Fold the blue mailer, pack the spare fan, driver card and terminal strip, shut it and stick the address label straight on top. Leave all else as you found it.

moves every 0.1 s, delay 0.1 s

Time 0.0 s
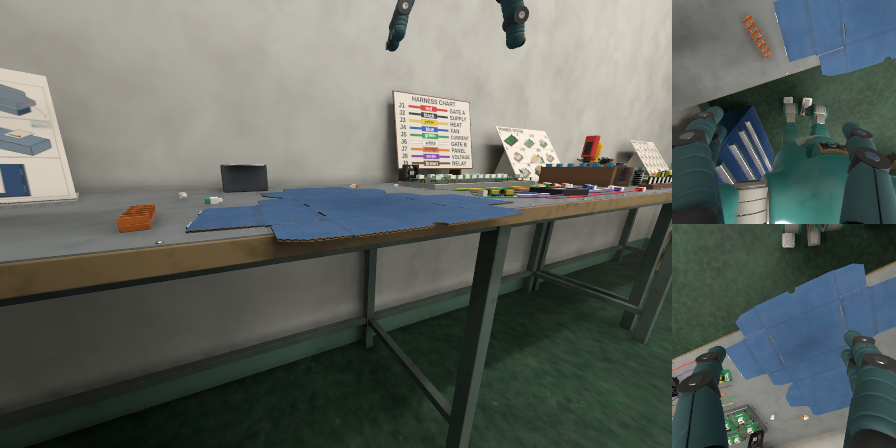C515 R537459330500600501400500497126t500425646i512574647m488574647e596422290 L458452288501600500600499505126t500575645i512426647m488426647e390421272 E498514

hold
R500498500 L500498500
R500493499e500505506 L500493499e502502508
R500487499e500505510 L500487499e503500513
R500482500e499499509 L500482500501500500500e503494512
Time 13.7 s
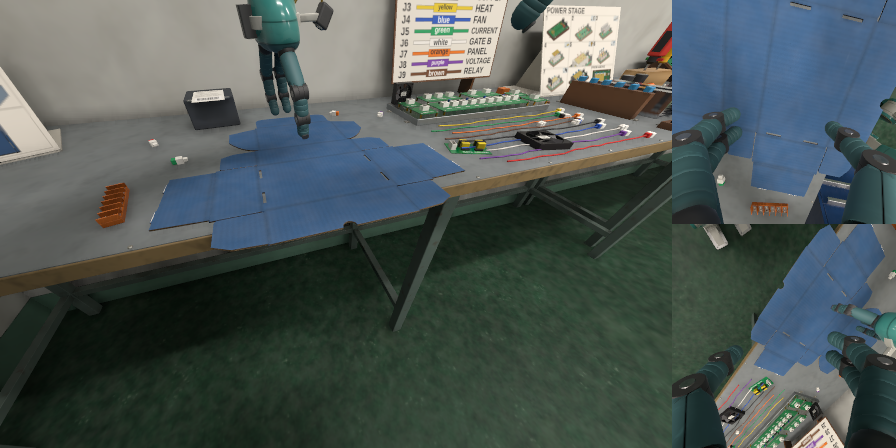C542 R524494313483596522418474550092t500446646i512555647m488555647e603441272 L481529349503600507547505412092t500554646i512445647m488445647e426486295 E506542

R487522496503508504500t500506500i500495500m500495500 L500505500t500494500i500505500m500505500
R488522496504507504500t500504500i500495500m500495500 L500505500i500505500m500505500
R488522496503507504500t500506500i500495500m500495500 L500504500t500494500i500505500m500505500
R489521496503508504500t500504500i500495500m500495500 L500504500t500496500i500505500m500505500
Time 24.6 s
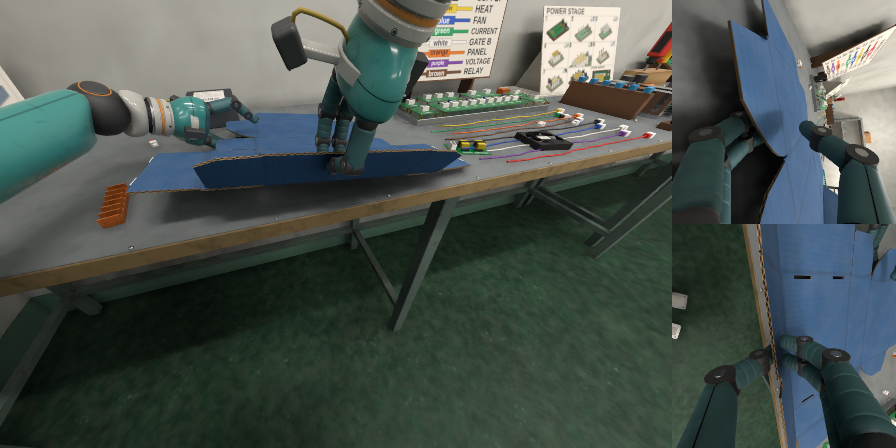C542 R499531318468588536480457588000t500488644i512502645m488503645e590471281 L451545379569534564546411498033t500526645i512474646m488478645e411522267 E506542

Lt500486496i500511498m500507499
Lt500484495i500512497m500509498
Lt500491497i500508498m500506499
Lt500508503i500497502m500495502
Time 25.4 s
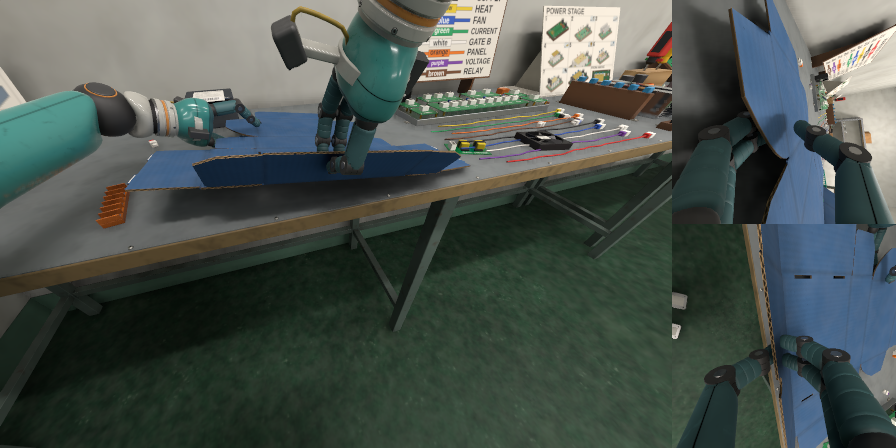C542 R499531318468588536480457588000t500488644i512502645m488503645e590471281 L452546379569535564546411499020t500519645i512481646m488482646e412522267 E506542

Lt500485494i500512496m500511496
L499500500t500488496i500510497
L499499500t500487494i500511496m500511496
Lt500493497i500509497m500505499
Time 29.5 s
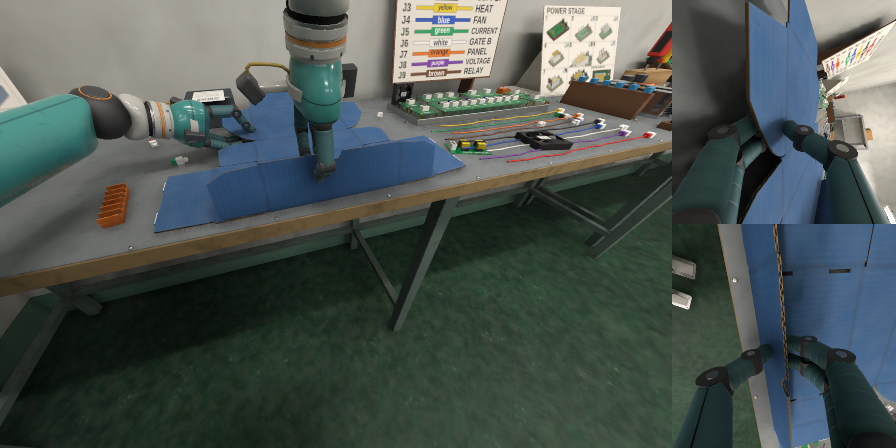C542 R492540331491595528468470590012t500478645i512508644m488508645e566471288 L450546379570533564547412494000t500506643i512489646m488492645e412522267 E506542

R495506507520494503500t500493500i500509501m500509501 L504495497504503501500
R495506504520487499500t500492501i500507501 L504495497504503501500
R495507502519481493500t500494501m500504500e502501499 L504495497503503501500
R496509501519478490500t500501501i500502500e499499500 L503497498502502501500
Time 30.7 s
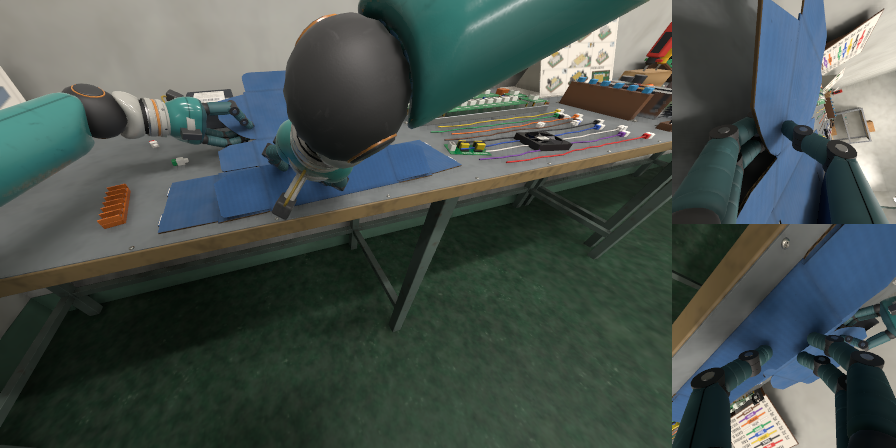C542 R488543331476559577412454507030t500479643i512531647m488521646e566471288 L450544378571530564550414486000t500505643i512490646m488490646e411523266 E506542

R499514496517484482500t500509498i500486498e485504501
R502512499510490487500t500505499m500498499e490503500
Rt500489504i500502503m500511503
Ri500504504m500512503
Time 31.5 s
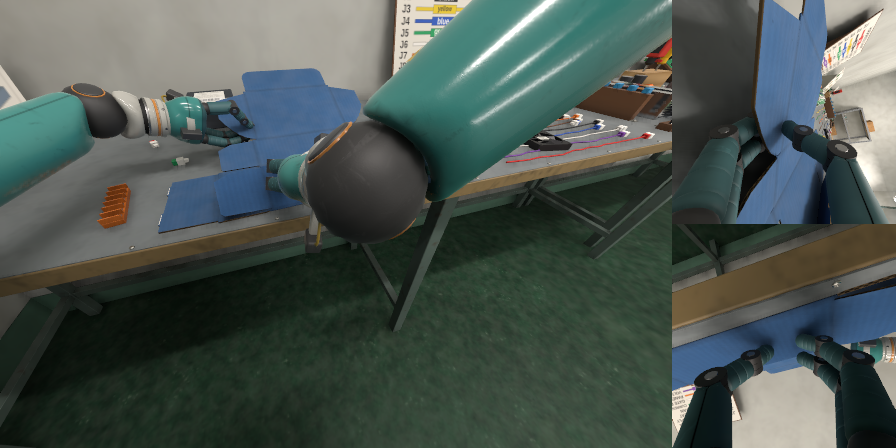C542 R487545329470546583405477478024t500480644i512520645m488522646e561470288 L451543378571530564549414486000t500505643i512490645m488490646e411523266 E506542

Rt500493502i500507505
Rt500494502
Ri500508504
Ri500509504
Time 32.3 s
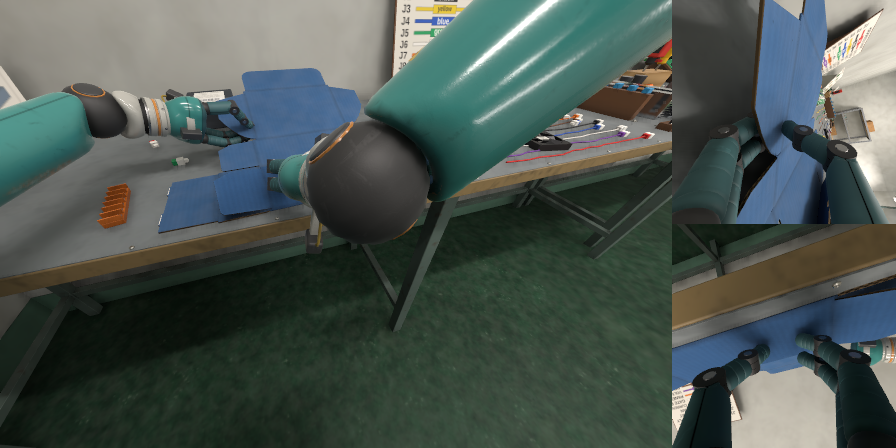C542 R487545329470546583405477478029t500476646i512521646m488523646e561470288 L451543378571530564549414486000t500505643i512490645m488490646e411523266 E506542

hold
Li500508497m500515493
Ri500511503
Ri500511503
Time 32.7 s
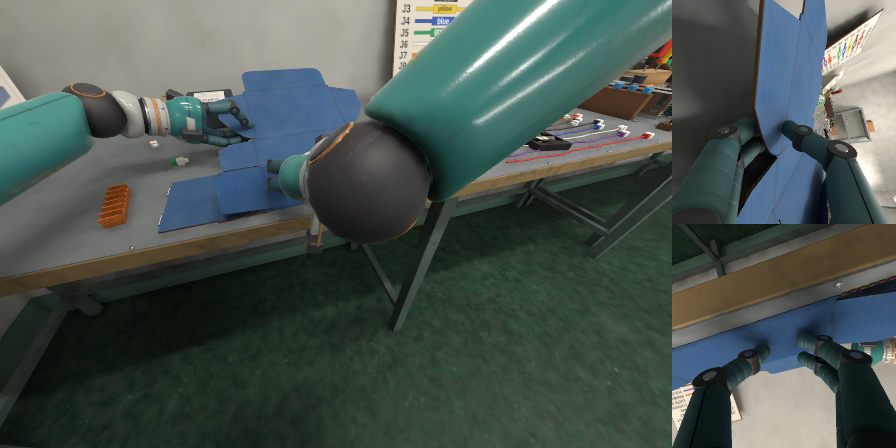C542 R488545329470546583405477479029t500476645i512522646m488523646e561470288 L451543378571530564549414486000t500505643i512490645m488490646e411523266 E506542

Ri500512504 L504497499501501501500
R500509506499499499500 L506487494507503506500
R500509509499498499500i500512504 L509477489512504512500t500494497i500505498m500511495
R501509511500498499500 L511475486511504514500t500498499i500501499m500504498
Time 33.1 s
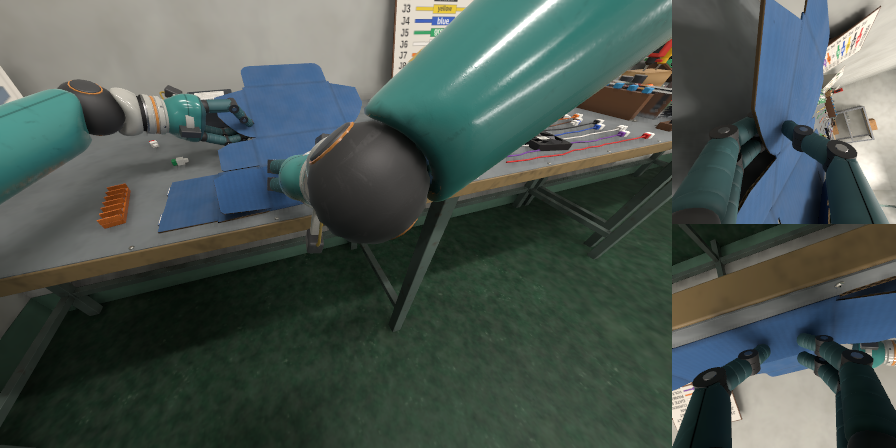C542 R488545329470546583405477478030t500476645i512523647m488523646e562470288 L451541377570530564553417481000t500505643i512490645m488490646e410524265 E506542

R501509510 L512478484508505514500t500501500i500499500m500500499
R500509507 L512483483507507513500t500503500i500497500m500500499
R500509505499499499500t500494502i500506502 L512485481507508512500t500502500i500499500m500503498
Ri500505501 L512487480508509511500t500502500i500498500m500503498
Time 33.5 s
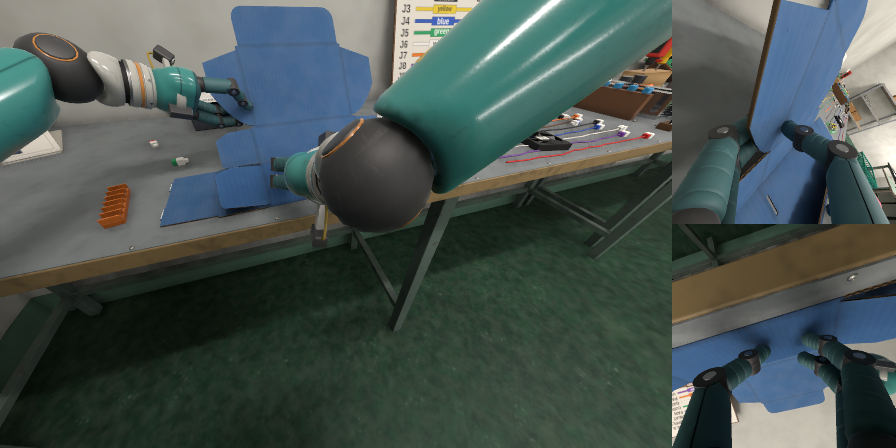C542 R488545331468546583406477476031t500476645i512527648m488523646e563470288 L455531371568535565567434466002t500506642i512489645m488484648e404524261 E506542

Ri500503501 L512488479509511511500t500507501i500494500m500500498
Ri500502501 L512490478510512512500t500512502i500492501m500498498
Ri500501501 L512493477511511512500t500510502i500495501m500500498
Rt500495501i500499500 L512495475512511512500t500511502i500493501m500498498
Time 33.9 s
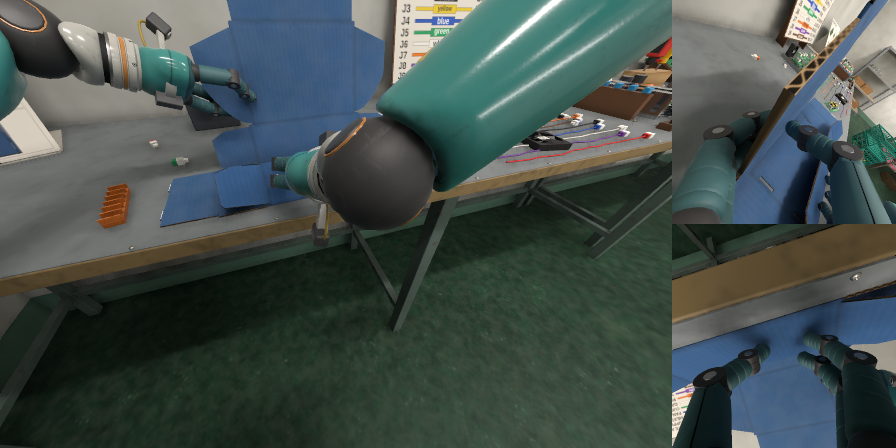C542 R488545332467546582406477475033t500475646i512529648m488523646e563470288 L460526361570539559571452448014t500512643i512485646m488479647e399523257 E506542

Ri500498500 L511498472513511513500t500508501i500494500m500499498
Ri500497499 L511502470514511516500t500508501i500493501m500497499
R500507501t500497500i500496499 L512506468515512519500t500506500i500494500m500499499
Ri500495499 L512511466517512520500t500505500i500495500m500498499
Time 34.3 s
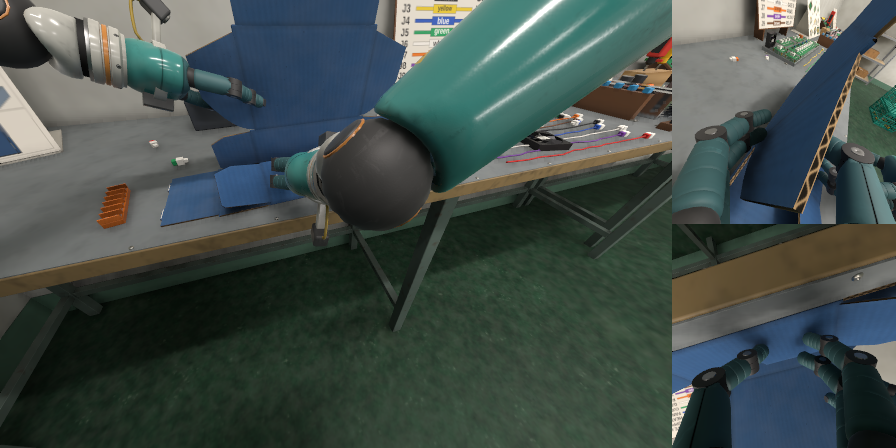C542 R488545332467546582406478475034t500474646i512529648m488523646e563470288 L465525349571543556568479430032t500524645i512478646m488473646e394523252 E506542

Ri500494499 L512515466518511520500i500496500m500500499
Rt500498501i500493499 L511519468518510519500t500502500m500502499
Rt500499501i500492499 L509521472517509517500
Ri500491499 L507522477515507515500m500505499
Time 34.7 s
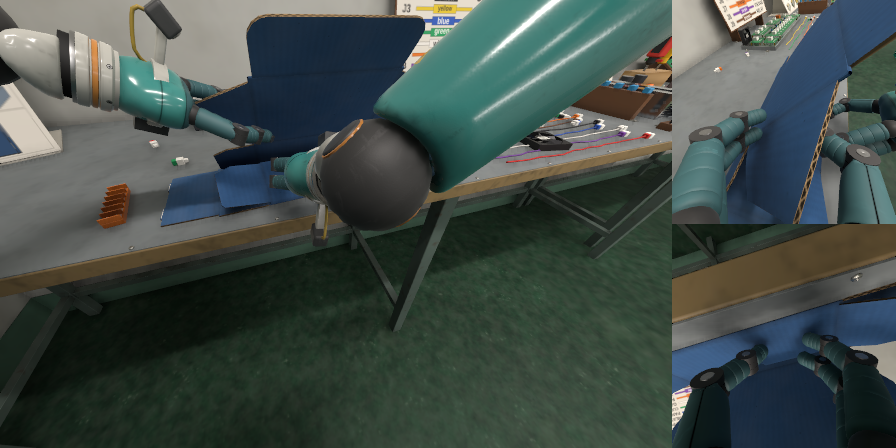C542 R488545332467546582406478475035t500474646i512528647m488523646e562470288 L470530335566549557556519419041t500528645i512473647m488468646e389523244 E506542

Ri500491498 L506521481511505512500m500506500
Rt500499500i500491498 L504515488505503506500t500503501m500508500
Rt500499500 L503509495t500507502m500511499
Ri500495499 L501503500499501500500t500503501m500514498
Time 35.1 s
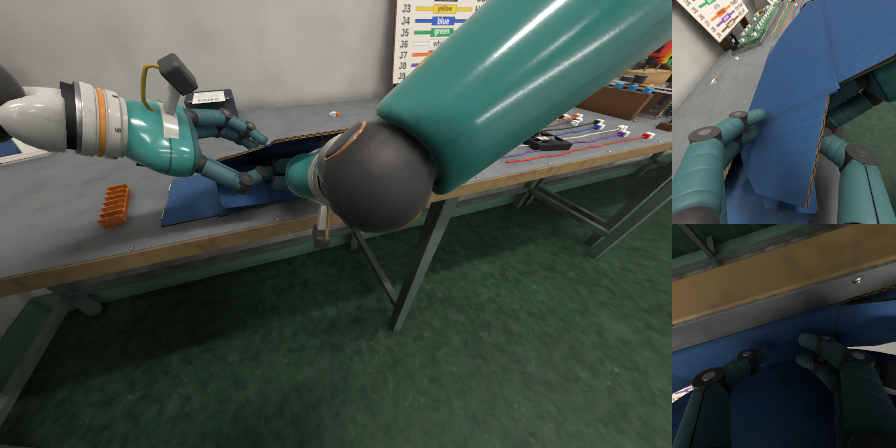C542 R488546332467546583406478475029t500475645i512522646m488522646e563470288 L472538327562549561544542421042t500527645i512472647m488463647e388525236 E506542

Rt500499501 L501503499m500516498
Ri500498500 L502504499499500500500m500516497
Lm500517497
Ri500499500 Lm500517497
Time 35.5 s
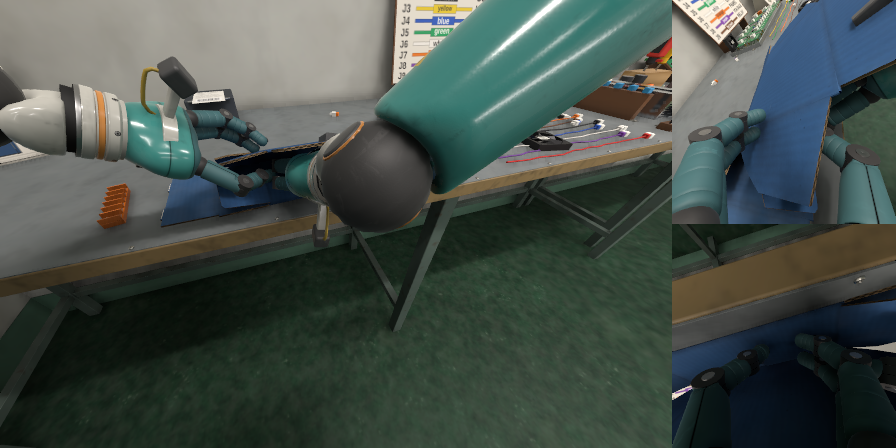C542 R488546332468546583406479475029t500475645i512520646m488523646e562470288 L472538327562549561543544421042t500528645i512472647m488466647e388525236 E506542

Rt500499501i500500501 Lm500517497
L501505499499500500500t500503500m500518496
Ri500501501
Ri500502501 Lm500518496
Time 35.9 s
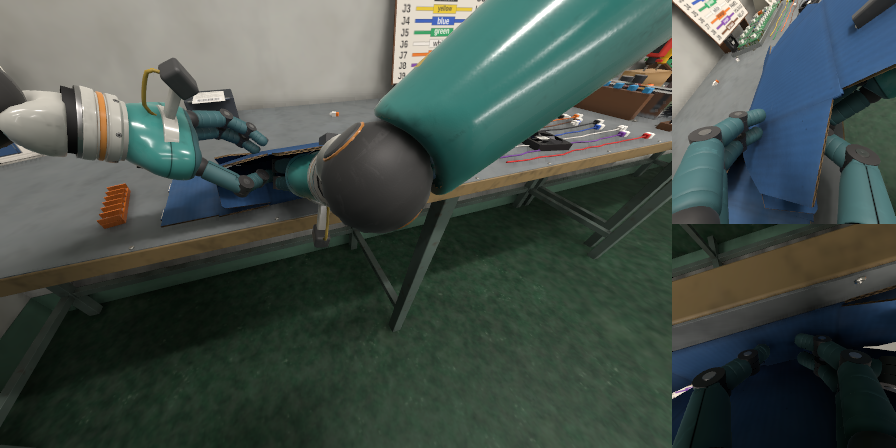C542 R488546332468546583406479475028t500476646i512520646m488523646e562470288 L472538327562549562543545421041t500528645i512472647m488469647e388525236 E506542

Rt500499501 L502505499m500518496
Ri500503501 Lt500503501m500518496
Ri500504501 Lm500518496
Lm500518495
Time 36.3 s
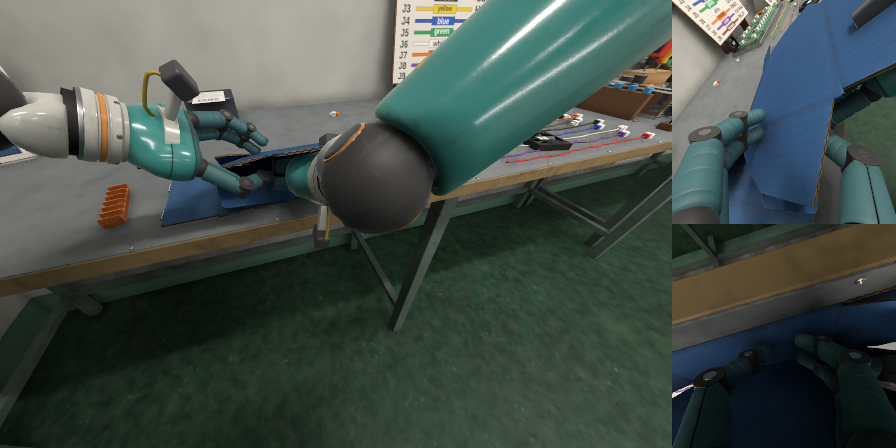C542 R488546332468546583406479475028t500476646i512520646m488523646e562470288 L472538327562549562543545422040t500528645i512472647m488470647e388526236 E506542

Ri500504501 Lm500518495
Rt500499500i500505501 Lt500504501m500518495
Lm500518495
Rt500498500i500506501 Lm500518495
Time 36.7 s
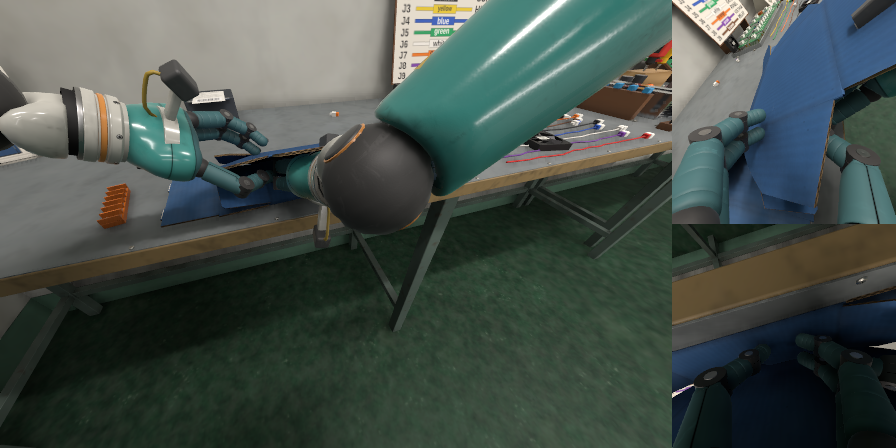C542 R488546332468546583405479475028t500477646i512521646m488523646e562470288 L472538327562549562543545422040t500528645i512472647m488471647e388525236 E506542

Ri500506502
hold
Ri500506502
Ri500507502
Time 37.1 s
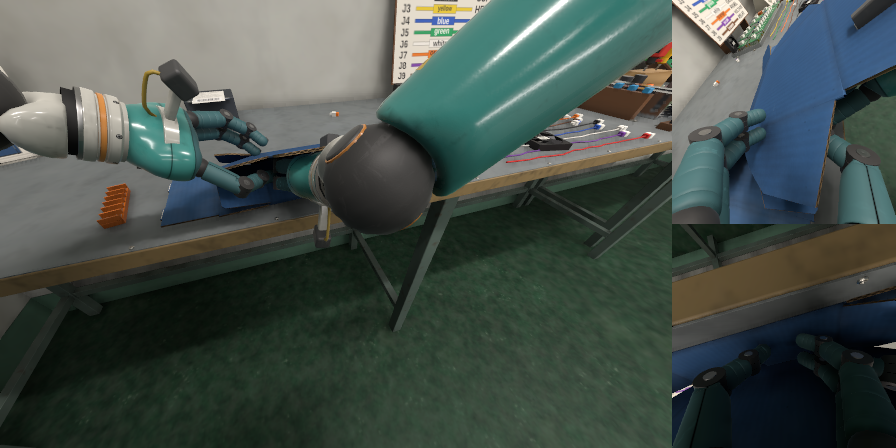C542 R488546332468546583406479475028t500477645i512521646m488523646e563470288 L472538327562549562543545422039t500529645i512472647m488472647e388525236 E506542

R498504500t500497501i500507503 L501502502496499498500
R499500497496501499500i500508503 L498491512489497491500
R501496494492501497500 L494480523483494485500t500504501
R502493492484500494500t500499500e498467502 L492475530481491482500t500499500m500510497
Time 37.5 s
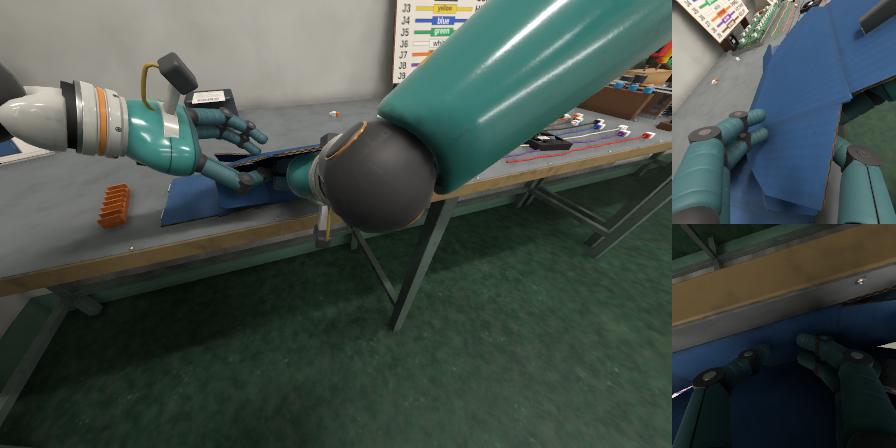C542 R489545331469549582405478477031t500475646i512524647m488522646e563467288 L471536329564550558548534419042t500535647i512472647m488481644e388524240 E506542

R501496487477499491500t500501500e494457501 L492472535481489479500t500497499i500499500m500505499
R503494488475500490500i500499500m500503501e490453498 L490481535479488477500t500498498i500503499m500498502
R505495486474500490500t500502500i500496499 L488486536479488477500t500499499i500502500m500497502
R506494487474500490500i500495498e488462495 L488492535481487479500t500500501i500501500m500499500
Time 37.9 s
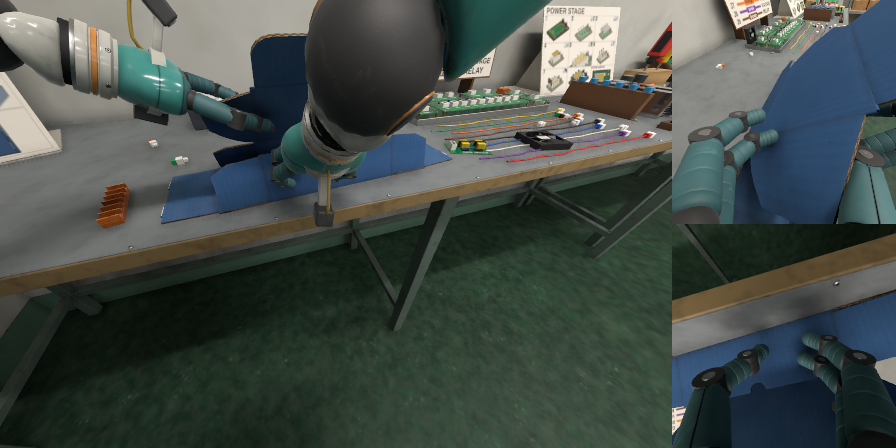C542 R490543326475572565403483482033t500475646i512528649m488522646e561453288 L468526342569546556563499422037t500533646i512472647m488486643e391522248 E506542

R506491488475500491500t500499499i500497498m500502500e494473496 L486496531483487481500t500502501i500497500
R507480492478500492500t500499500m500501500e501476495 L480497521488490486500t500504501i500495500m500499499
R510470497482499494500t500498500i500501500m500501500 L474498509493494492500t500501500i500498500m500500499
R517468502485499495500m500501500 L465500495497497496500t500502500i500498500m500499499
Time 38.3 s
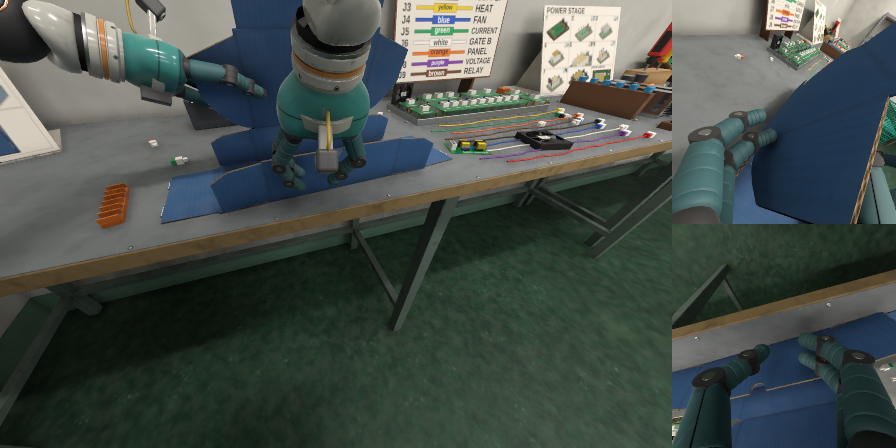C543 R494537321488593533401492486032t500475645i512524646m488524647e560437285 L460523355572540557570461440041t500535646i512471646m488484643e395522253 E506542

R526474507487501495500i500501500 L462502485499499499500t500505500i500496500m500494500
R535483512488503496500 L466502481502501503500t500502499m500485502
R543491515489504497500t500499500i500501500 L476501481505505507500t500500499i500496500m500484503
R547495516491504497500e525504497 L488502483511510513500
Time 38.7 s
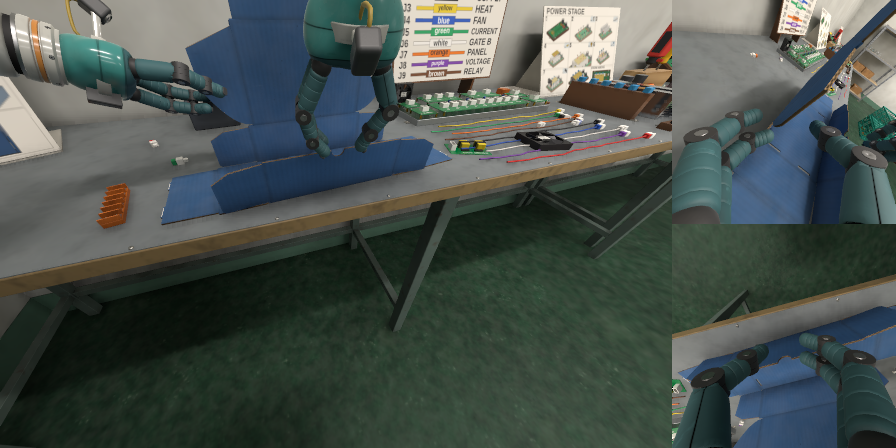C542 R504527323494598518401495489034t500474646i512525647m488525647e568436284 L446523350571540558570461441048t500538646i512468646m488479643e389521246 E506542

R547495516491504497500t500499500m500501500e521504496 L497502484516515519500t500498500m500493502
R546495516491505497500e518507497 L503503483518517522500
R542496515492504497500e515508498 L506503483519518522500i500499500m500497501
R526500509495502498500e507506500 L508505483519518522500
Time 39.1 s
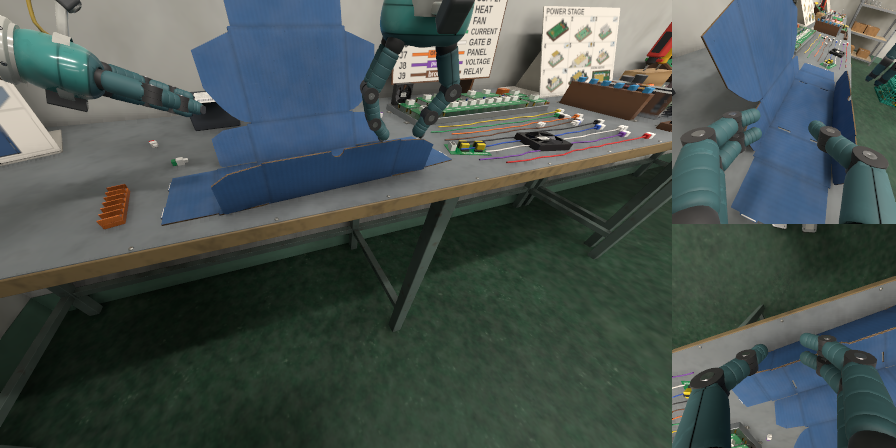C542 R524524330498600504400498496035t500473646i512525647m488526647e578438283 L444524342571546553563493423052t500536646i512466646m488467646e383518242 E506542

L506503485517516520500
L503501490510510512500t500501500
L501501497503503504500
R500501500 L501500500
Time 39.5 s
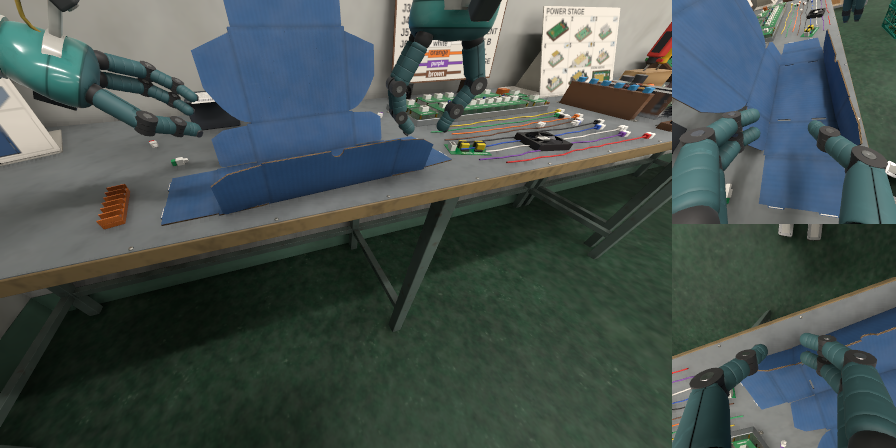C542 R531524332500600500400500497035t500473646i512525647m488526647e580439283 L446525336568554549542526413053t500536646i512466646m488465647e380515240 E506542

hold
hold
B502497505
B505492513
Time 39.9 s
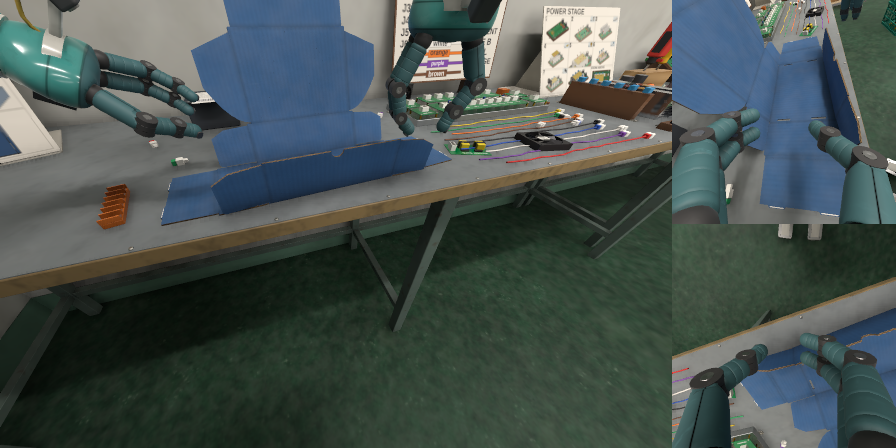C542 R531524332500600500400500498035t500473646i512525647m488526647e580439283 L446525336568554549542527413054t500536646i512466646m488465647e380515240 E506542

B509485522
L502501501 B513480530
B516476537
B519472543
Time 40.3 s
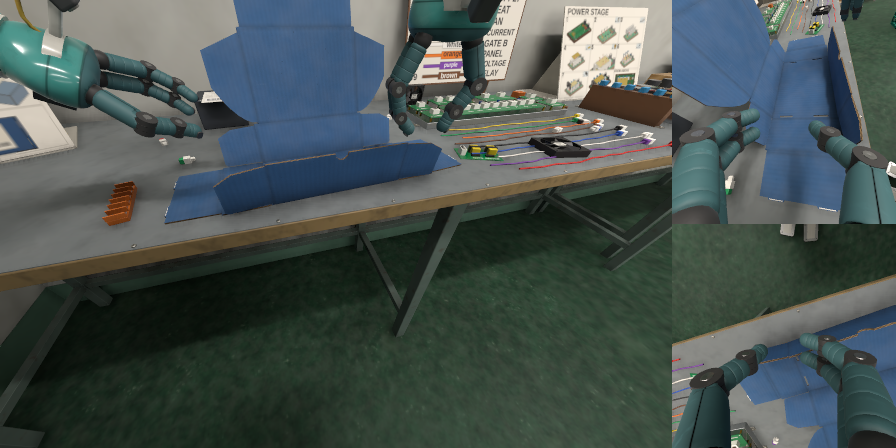C542 R531524332500600500400500498035t500473646i512525647m488526647e580439283 L446525336568554549542526413054t500536646i512466646m488465647e380515241 E506542

B521469548
B523467552
B523466554
B523465554
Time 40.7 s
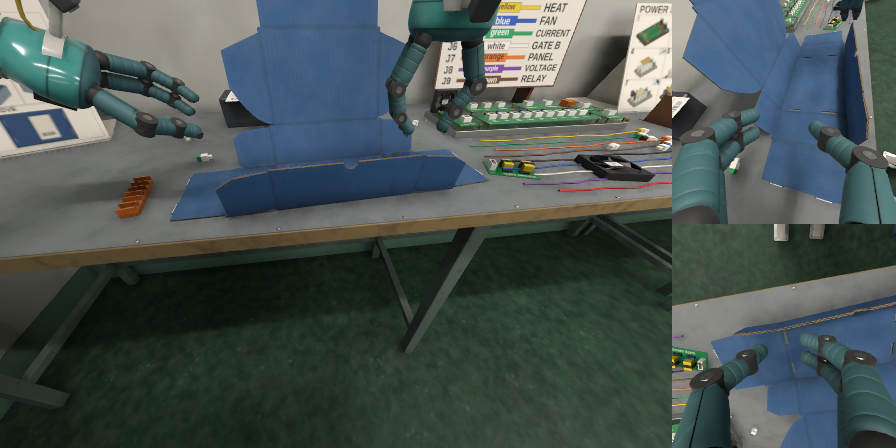C542 R531524332500600500400500498035t500473646i512525647m488526647e580439283 L446525336568554549542526413054t500536646i512466646m488465647e380515241 E506542

B523466553
B523467551
B521470547
B518473543
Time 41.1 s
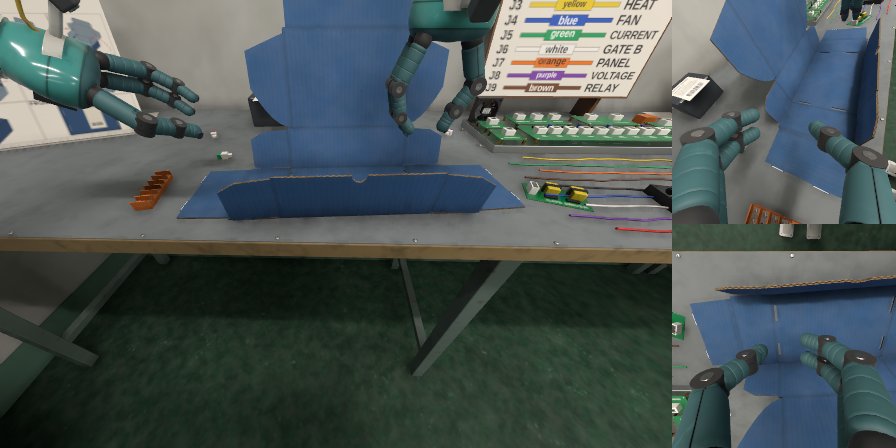C542 R531524332500600500400500498035t500473646i512525647m488526647e579439283 L446525336568554549542526413054t500536646i512466646m488465647e380515241 E506542

B515477536
B512481529
B509486521
B505492513
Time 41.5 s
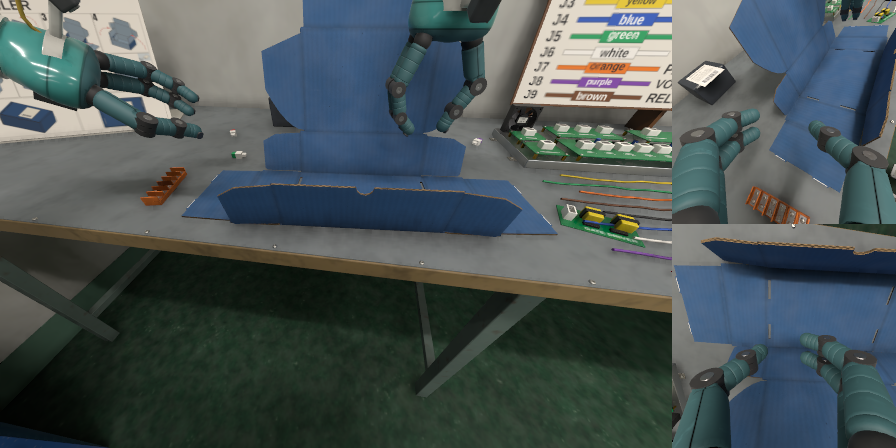C542 R531524332500600500400500498035t500473646i512525647m488526647e579439283 L446525336568554549542526413054t500536646i512466646m488465647e380515240 E506542

hold
hold
hold
hold
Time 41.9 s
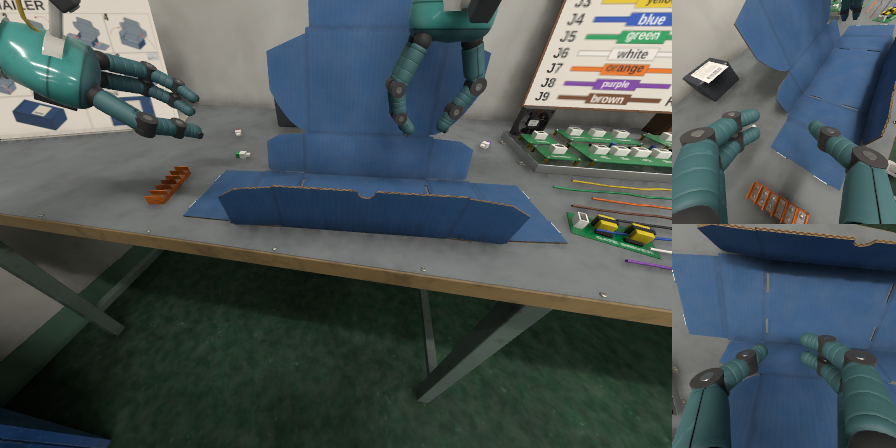C542 R531524332500600500400500498035t500473646i512525647m488526647e580439283 L446525336568554549542526413054t500536646i512466646m488465647e380515240 E506542

hold
E498500
E487500
E476500
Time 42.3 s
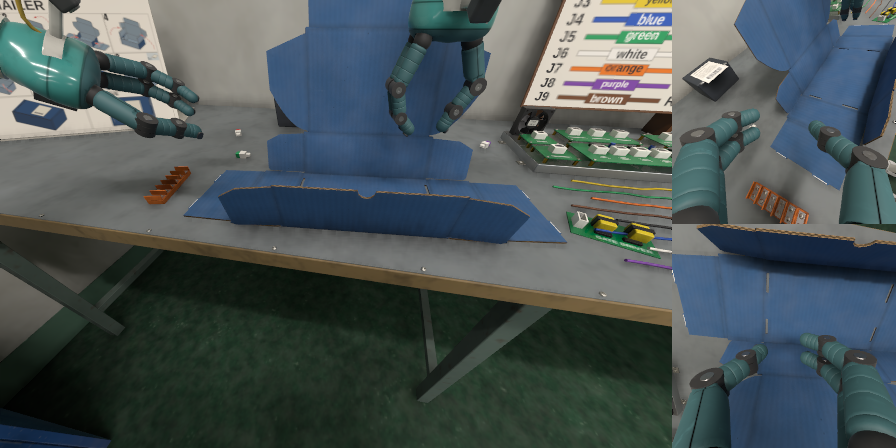C542 R531524332500600500400500497035t500473646i512525647m488526647e579439283 L446525336568554549542526413054t500536646i512466646m488465647e380515240 E506542

E474500
R500500500
hold
hold
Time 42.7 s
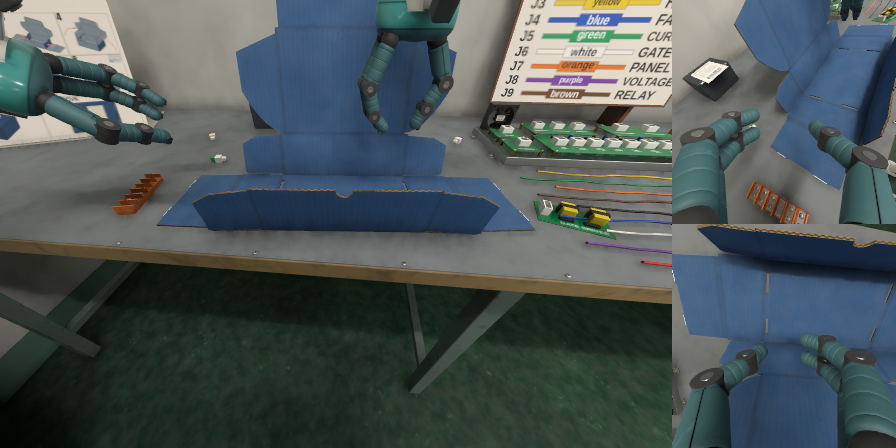C542 R521524335500600500401500488035t500473646i512525647m488526647e574439290 L437525330563554556550526417054t500536646i512466646m488465647e379515229 E501542

hold
hold
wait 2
R508501498498514504500t500499500i500501500m500501500 L511500499503512507500t500497500i500502500m500502500
R516501496497527507500t500498500i500502500 L522500498506524515500t500494499i500504500m500505499
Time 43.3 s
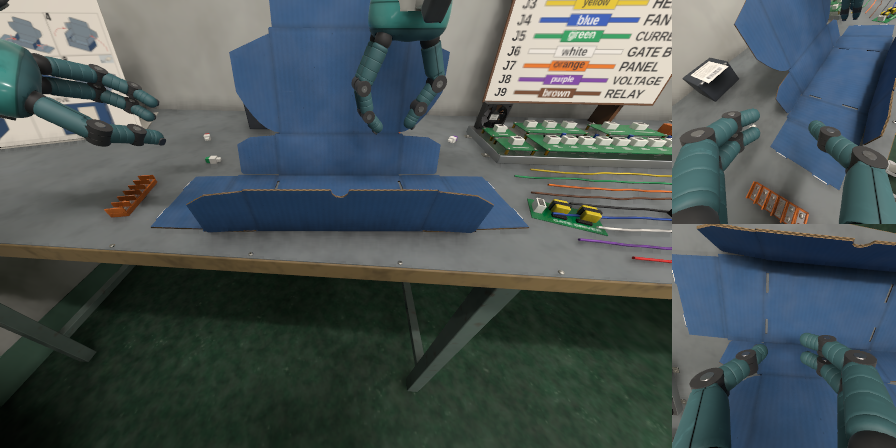C542 R520524335499600500401499489036t500473646i512525647m488526647e574439291 L436525330563554555549527417054t500536646i512465646m488465647e379515228 E500542

R521501496496533509500e529498492 L527499498507529518500t500497500i500502500m500502500
R520502495495533510500t500498500i500502500m500502500e529497490 L527500498506529518500t500493499i500506499m500506499
R519502495496533509500 L526500498506529518500t500498500i500501500m500501500
R519502494496533509500i500502500m500502500 L526499498507529518500t500494499i500505499m500505499
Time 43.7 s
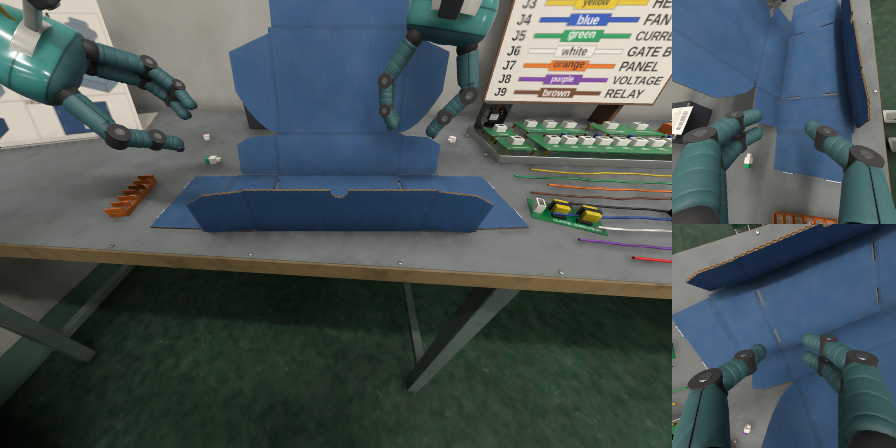C542 R528525333485599497408487537039t500471646i512527647m488527647e585439287 L448525328566567533502543410044t500531645i512470646m488470646e380509241 E500542

R519501494496533509500t500499500 L527499498506528518500t500499500i500500501m500501500
R519501495495533509500t500499500i500502500m500502500e527497485 L528499498506528518500i500502501m500502501
R519501495495532509500t500499500e525495484 L528499498507529517500t500498500i500501500m500501500
R518502494496532509500t500498500e525496483 L528500497506529517500t500500501i500503500m500502500
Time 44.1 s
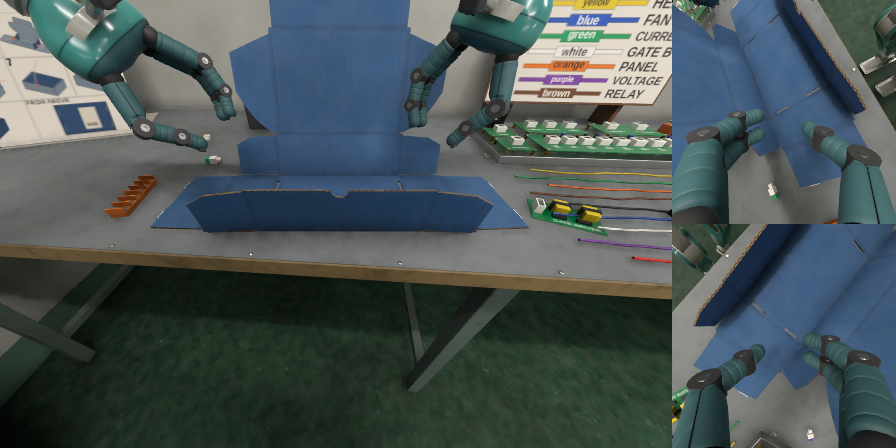C542 R536525331471596502440480577042t500470646i512529647m488529647e598438281 L459525327556582513453545424040t500528645i512471647m488472646e386502258 E500542

R518502494496533509500i500501500e524495482 L528500497506528518500t500497500m500503500
R519501495496532509500t500498500i500502500m500501500e522495481 L529501498507528518500t500500501m500502500
R520502500497530512500e522501482 L531506499506528518500t500496500i500502500m500502500
R519504507498526515500t500498500i500502500m500502500e523509483 L533510501505527519500t500501500i500501500m500500501
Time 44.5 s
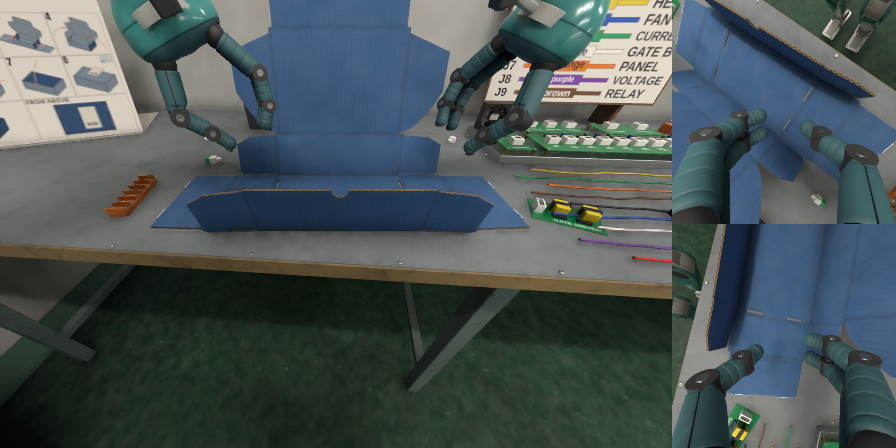C542 R544526329461591513485480597045t500468646i512531647m488530647e608436274 L471526326536593502416533457036t500527645i512474646m488474646e398495273 E500542

R519509515500518520500e526526485 L532517502504523519500t500501500
R517507522504511524500 L529518505504520518500
R518509524506507525500t500498500i500502500m500502500 L525521504503517515500
R517509525506506525500e519553486 L519523502502511510500m500500499
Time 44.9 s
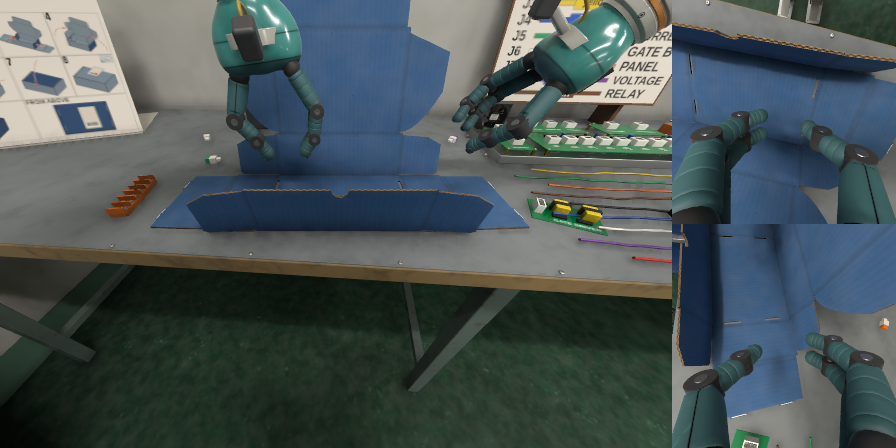C542 R550528336439575525516480597048t500467646i512532647m488532647e619446267 L484533327509600499401509490036t500527645i512474646m488474647e416490285 E500542

R516509525507506524500e511554489 L514526502502507506500
R513511528507506523500t500498500i500502500m500502500e504562492 L510528502501504504500
R513518532505506521500e493569497 L506531500
R509526534504505516500e479566507 L503531499
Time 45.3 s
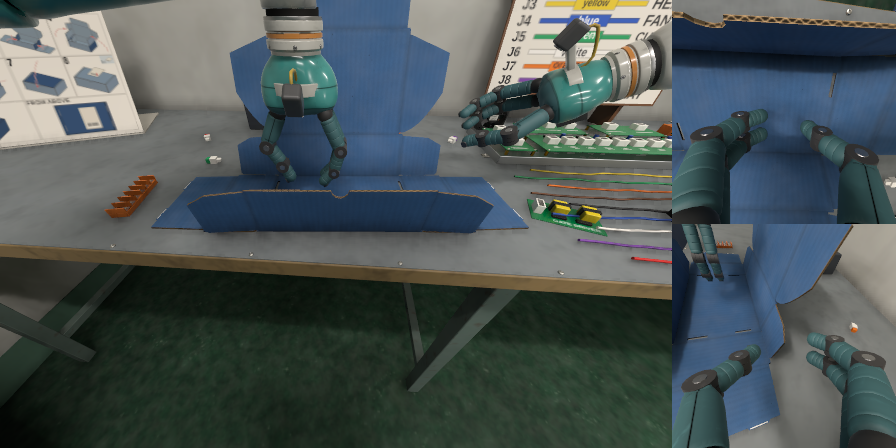C542 R557532349420548537531480593051t500465646i512534647m488533647e624470262 L489545328500600500400500500036t500527645i512474646m488474646e427491287 E500542

R501529535e466553516 L500523501
R495526527501501502500e465537518 L500516500
R495517513
L499512500i500499501
